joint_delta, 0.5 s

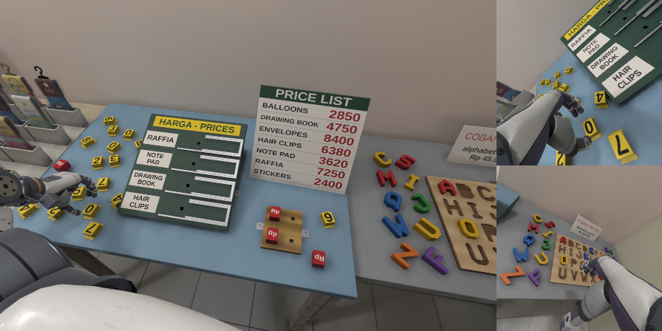R joints 87 89 -92 126 -124 62 -124, 470 -391 208, 0 0 -100, 98 -18 0, 96, tips 15 -12 123, 21 106 124, 4 106 125, -13 107 122, -28 104 102. L joints -29 25 60 107 57 -75 -28, 264 604 53, 0 0 -100, -98 -21 0, 45, tips 15 -17 124, 24 -77 125, 7 -77 125, -10 -40 66, -22 -39 60. Torso joints 751. Base. Head 25 49. Camera 121 33 638, 59 27 -76, 42 -91 0

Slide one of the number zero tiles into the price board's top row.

L506484480473490532474490t500491499i500504500m500503500r500500499l501500499 B500500500 E499500
